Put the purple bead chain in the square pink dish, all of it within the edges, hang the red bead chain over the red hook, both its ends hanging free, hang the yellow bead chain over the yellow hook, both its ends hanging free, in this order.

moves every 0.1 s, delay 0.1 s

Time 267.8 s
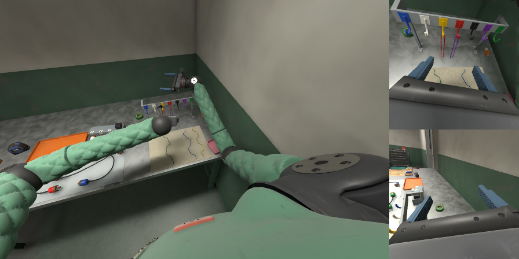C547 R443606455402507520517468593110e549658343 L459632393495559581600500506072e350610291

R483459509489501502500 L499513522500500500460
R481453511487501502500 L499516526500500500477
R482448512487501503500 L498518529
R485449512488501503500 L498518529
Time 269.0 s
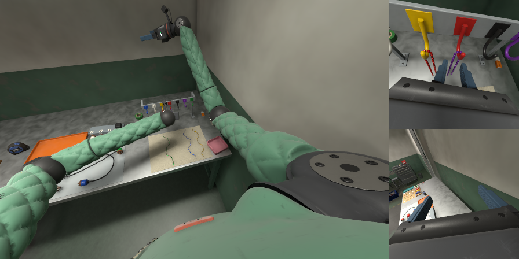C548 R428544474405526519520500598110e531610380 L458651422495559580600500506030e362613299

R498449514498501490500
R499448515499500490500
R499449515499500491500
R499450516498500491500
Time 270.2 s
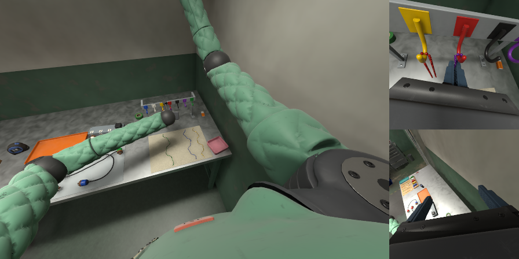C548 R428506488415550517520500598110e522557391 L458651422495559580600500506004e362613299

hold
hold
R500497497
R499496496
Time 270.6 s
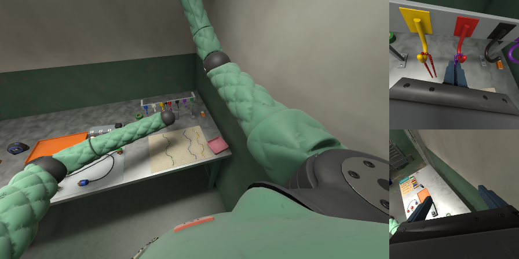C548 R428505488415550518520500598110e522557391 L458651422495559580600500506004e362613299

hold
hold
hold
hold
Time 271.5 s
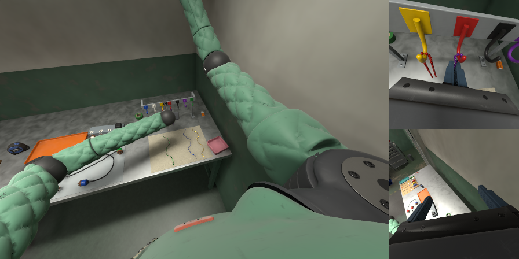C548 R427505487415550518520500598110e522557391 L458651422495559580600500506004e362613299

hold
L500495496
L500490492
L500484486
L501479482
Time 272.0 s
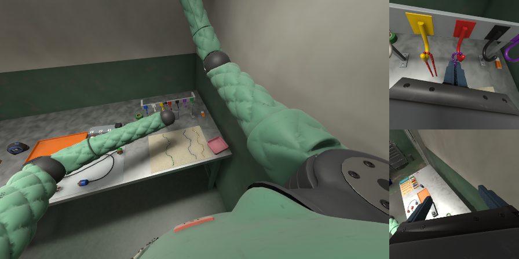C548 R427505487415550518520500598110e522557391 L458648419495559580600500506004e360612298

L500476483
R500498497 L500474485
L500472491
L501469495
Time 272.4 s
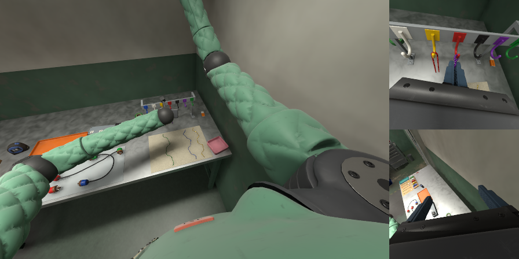C548 R428505487415550518520500598110e522557392 L458637414495559580600500506004e357608298

L501469498
L503470498
L509478495
L516488492
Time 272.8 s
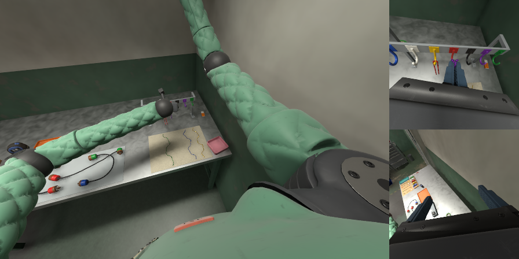C548 R428505487415550518520500598110e522557391 L460626413495560580600500506004e357602301

L524497488
L531503484500501500500
L539508480500504500500
L542510478500506500500
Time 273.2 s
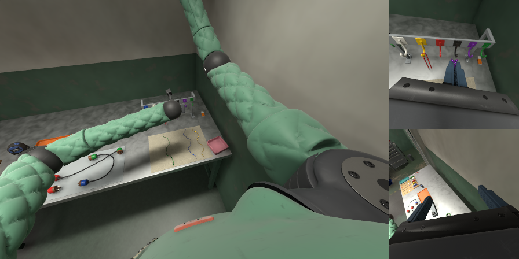C548 R428505487415550518520500598110e522557391 L473627407497560580600500504004e364605305

L546511476500507500500e522517507
L546512476500508500500
L546512476500508500500
L546512476500508500500
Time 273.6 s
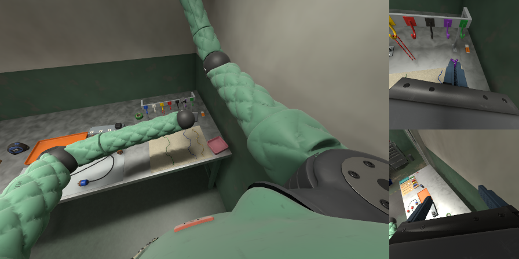C548 R427505487415550518520500598110e521557391 L493633397506560580600501492004e373611309

L545512477500508499500
L546512476499508499500
L545511476499508500500
L544511477500508500500
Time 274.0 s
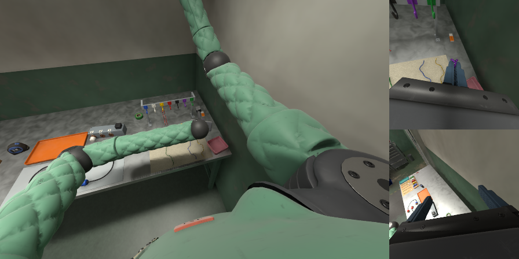C548 R427505487415550518520500598110e521557391 L513639387515560578598500481004e384616313

L542511478500507500500
L537509480500506500500
L530507483500506500500e518510502
L524506486500505500500e514508501
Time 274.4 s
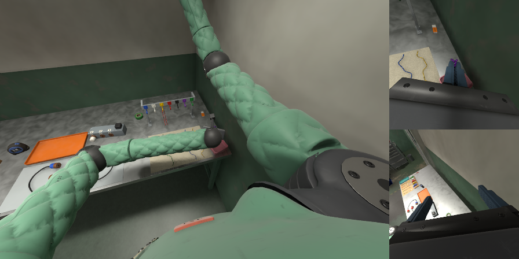C548 R427505487415550518520500598110e521557391 L528643380522560577596500472004e392619315

L515503491
L509500494500502499500
L504500497
hold
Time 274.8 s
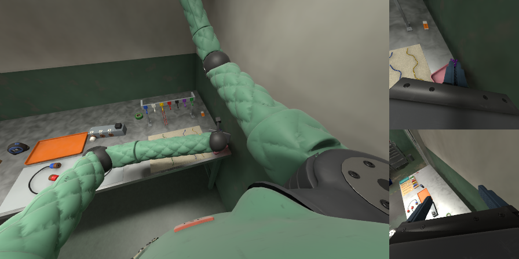C548 R427505487415550518520500598110e521557391 L535645376526560576595499468004e397621316

hold
hold
hold
hold
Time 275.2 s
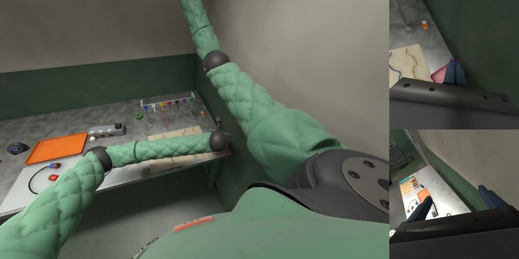C548 R427505487415550518520500598110e521557391 L535645377526560576595499468004e397621316

hold
hold
L499503498499500501500
L500509497497500502500
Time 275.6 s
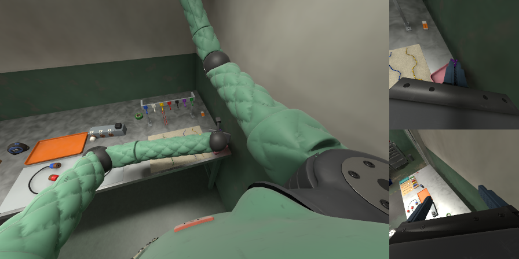C548 R427505487415550518520500598110e521557391 L534646377525561575595500468004e398621316

L500517497495500502500
L501525497493500502500
L501531496491500503500
L500533496490500504500
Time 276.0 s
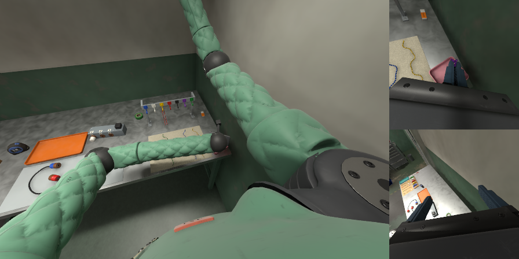C548 R427505487415550518520500598110e521557391 L535656376523569569595500468004e399623315

L500531496491500504500
L501528496492500503500e507509496
L500520496494500502500
L500512497496500501500
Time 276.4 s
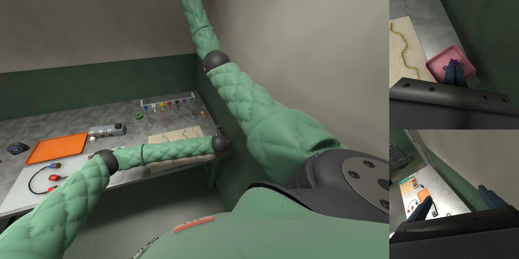C548 R427505487415550518520500598110e521557391 L535669375519578560595501469004e402626314

L499505498
hold
hold
hold
L500498499500500500527
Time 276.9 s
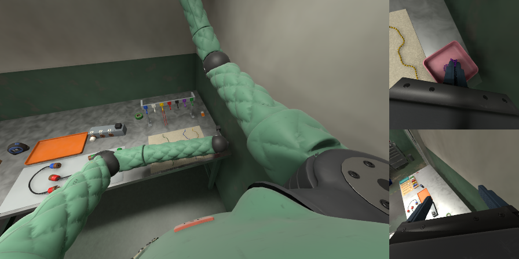C548 R427505487415550518520500598110e521557391 L535671375519579559595501469004e403627314

hold
hold
hold
hold
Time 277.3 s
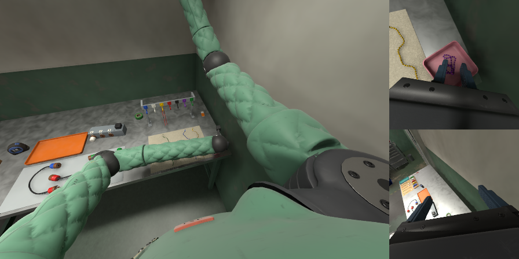C548 R427505487415550518520500598110e521557391 L535671375519579559595501469031e403627314

hold
L499495495
L497490492
L494483487
L491479486
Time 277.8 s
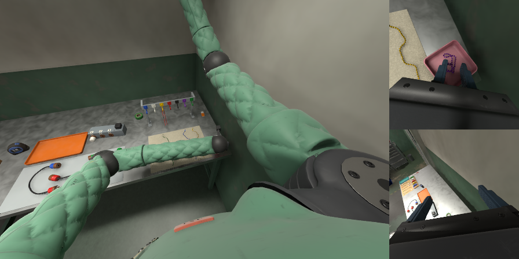C548 R427505487415550518520500598110e521557391 L534668373519579559595501469031e401626314

L484481491501498500500
L476486499502497500500
L465492509503496500500
R499498498 L458494516504495499497
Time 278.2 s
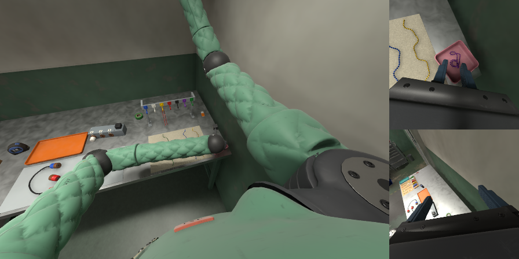C548 R427505487415550518520500598110e521557391 L528662370518578560596501471031e395624313

L453495519504494499500e466497485
L451495520504494500500
L451495520505494500500
L451495521505493500500
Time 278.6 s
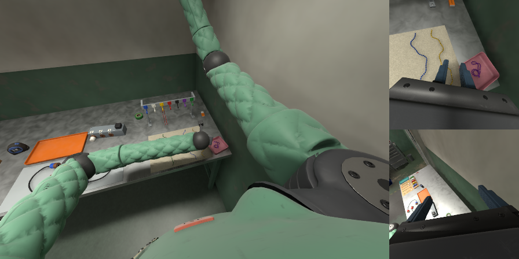C548 R427505487415550518520500598110e521557391 L505659380512574567598502480028e377620306

L452495520504493499500
L452495520504494499500
L450495520505494500500
L451495520505494500500
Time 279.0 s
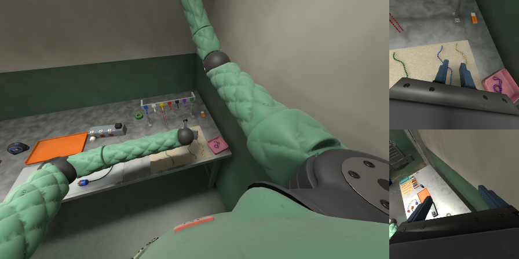C548 R427505487415550518520500598110e521557391 L484658389506569572599502490028e364617299

L451495520505494499500
L452495520504494499497
L451494520504494500500
L453495519504494500500
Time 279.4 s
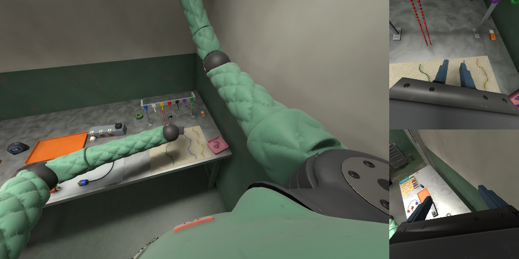C548 R427505487415550518520500598110e522557392 L463656399500564577600501499026e354613291

L459496516504494499500
L465495513504495499500
L476496509503497500500
L486498505
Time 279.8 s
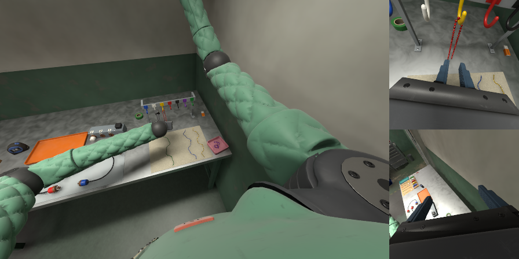C548 R427505487415550518520500598110e522557392 L446655406494560580600500507025e348612286

L494498502501499500500
hold
L500499498
hold
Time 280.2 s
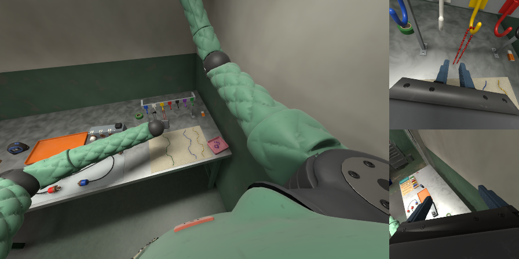C548 R427505487415550518520500598110e522557391 L444655407494559580600500508025e348612286

hold
hold
L500500502
L500503506
L499507511
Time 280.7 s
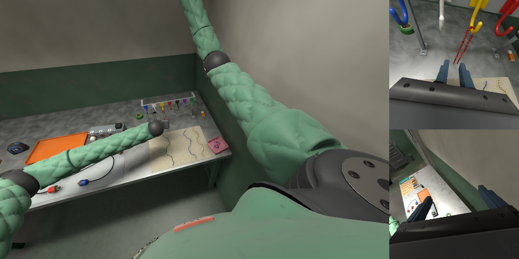C548 R428505487415550518520500598110e522557392 L443655408494559580600500508025e348612286

L499510516
L499511517
L499511517
L499508512
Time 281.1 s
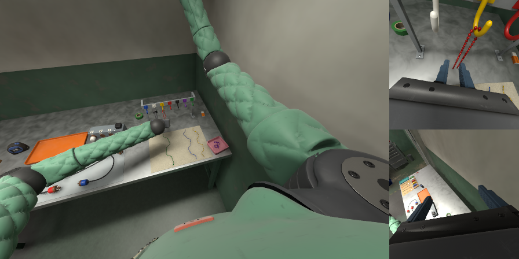C548 R427505487415550518520500598110e522557391 L443661415494559580600500508025e352613289

L499504507
L500501502
L500499500
hold
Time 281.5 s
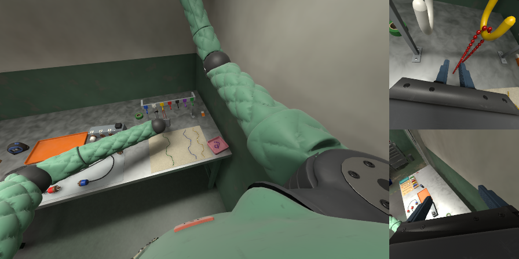C548 R428505487415550518520500598110e522557391 L443663418494559580600500508025e353614290

L499499499500500500476
hold
hold
hold
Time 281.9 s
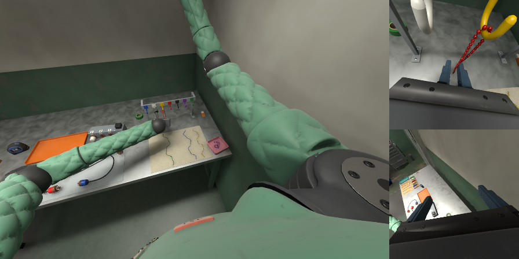C548 R428505487415550518520500598110e522557391 L443663418494559580600500508003e353614290

hold
hold
L500498499
L500498498
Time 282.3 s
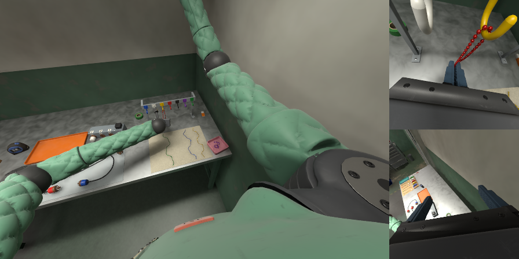C548 R428505487415550518520500598110e522557391 L443663418494559580600500508003e353614290

L501496495
L502493490
L505486481e498502496
L508480473
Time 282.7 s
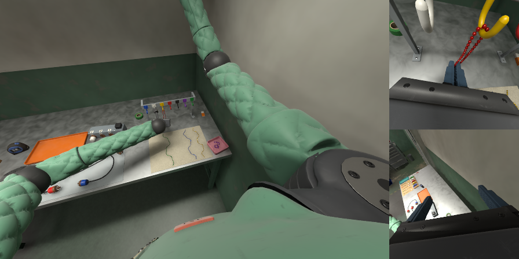C548 R428505487415550518520500598110e522557391 L443662416494559580600500508003e352614289

L508471470
L507462472
L505454481
L503448491
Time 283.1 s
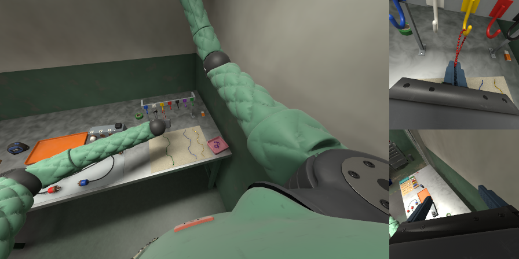C548 R428505487415550518520500598110e522557392 L447648404494559580600500508003e347609287

L500446503
L498447513
L498454519
L499463522
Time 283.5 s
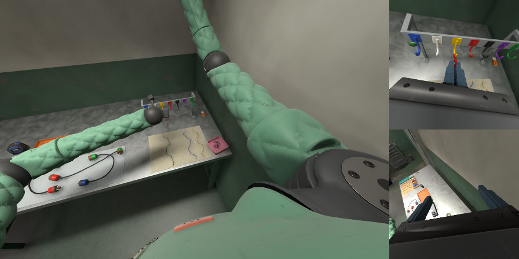C548 R427505487415550518520500598110e522557392 L446626407494559580600500508003e346598293

L504476519500499500500
L510489515500498500500
L517499513501496500500
L524507511501495500500
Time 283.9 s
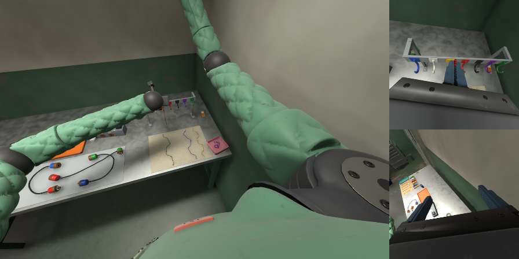C548 R428505487415550518520500598110e522557391 L449618415492560580599500510003e352595301

L527510509500496500500
L526510508
L523513505
L519517502
